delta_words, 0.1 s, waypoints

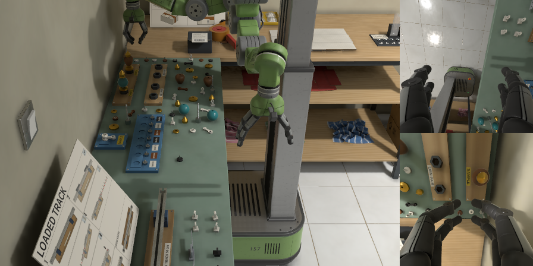R -293 870 2066, 1 100 0, -100 1 -3, 18, tips 18 -17 147, 18 17 147, -18 17 146, -18 -17 146. L 184 806 1178, 0 100 0, -100 0 -6, 126, tips 18 74 147, 18 -74 147, -18 -74 147, -18 74 147. Base. Camera 1016, 0 56 83, 100 1 0

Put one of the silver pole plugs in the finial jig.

R left 40 down 25 away 75 tipaway 1 cw 23 tipleft 1 close 1t500500500i500500500m500500501r500500501 L right 1 B500500500
